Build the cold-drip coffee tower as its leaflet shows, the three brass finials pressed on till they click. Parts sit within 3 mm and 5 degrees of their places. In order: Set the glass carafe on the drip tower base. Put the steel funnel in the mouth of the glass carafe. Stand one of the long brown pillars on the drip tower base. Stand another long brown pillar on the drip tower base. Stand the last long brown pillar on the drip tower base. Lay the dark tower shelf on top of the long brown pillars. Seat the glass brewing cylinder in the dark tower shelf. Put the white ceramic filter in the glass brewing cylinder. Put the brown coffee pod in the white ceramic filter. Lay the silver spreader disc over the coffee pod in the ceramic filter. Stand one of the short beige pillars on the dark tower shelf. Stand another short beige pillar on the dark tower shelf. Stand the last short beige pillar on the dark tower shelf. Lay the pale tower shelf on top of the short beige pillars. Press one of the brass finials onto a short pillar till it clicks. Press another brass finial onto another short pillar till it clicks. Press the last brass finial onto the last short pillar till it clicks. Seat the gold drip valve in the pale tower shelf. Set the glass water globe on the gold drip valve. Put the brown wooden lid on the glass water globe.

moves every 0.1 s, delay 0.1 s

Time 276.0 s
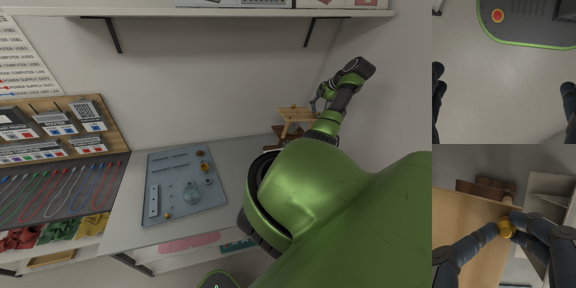C540 R628595424506600506540503408011t500486644i512513646m488513645e585589351 L451720199491599508572513432126t500575645i512426647m488426647e501632152 E453541

R499502499
hold
hold
hold
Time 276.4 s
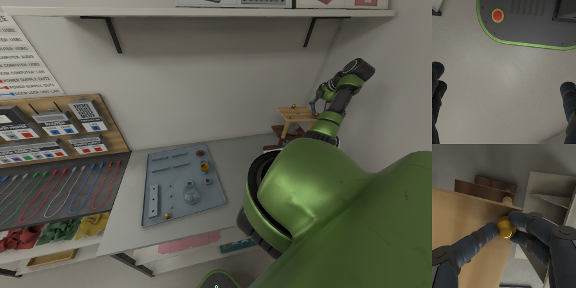C540 R628595423506600506540503408010t500486644i512513646m488513645e585589351 L451720199491599509572513432126t500575645i512426647m488426647e501632152 E453541

R499501500t500519492i500482492m500484493
R499504500t500520491i500481491m500483492
R499507499t500521491m500482492
R499508499t500520491
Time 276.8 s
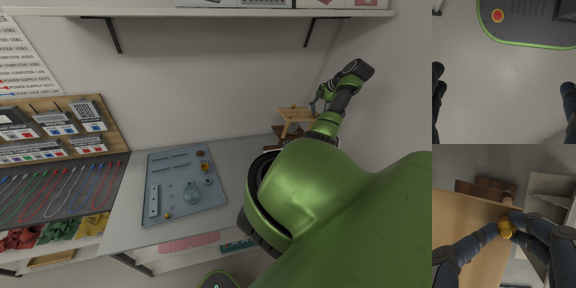C540 R628596424506600506540503408009t500486644i512513646m488513645e585590351 L451720199491599509572513432126t500575645i512426647m488426647e501632152 E453541

R499509500
R500510500
R500511500
hold
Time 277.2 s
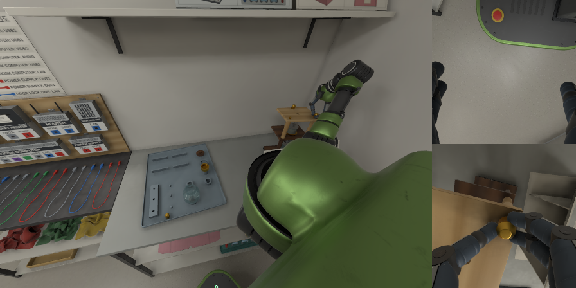C540 R629596424507600506540503408009t500486644i512512645m488512644e585590351 L451721200491599509572513432126t500575645i512426647m488426647e502632152 E453541

R499510500t500521490
R499510500
R499511500
hold
Rt500523488i500483493m500485494
hold
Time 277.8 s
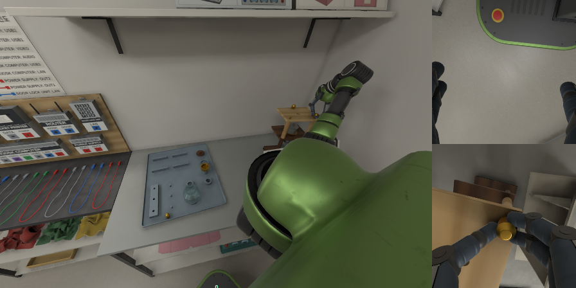C540 R629597424507600506540503408008t500487644i512512645m488512644e586591351 L451721200491599509572513432126t500575645i512426647m488426647e502632152 E453541

hold
R500502501500500500500
R500503501t500517492i500487495m500488496
R499502501500500500500t500506498i500495499m500496499
R499501500t500499500i500501500m500501500
Rt500498500i500502500m500502500
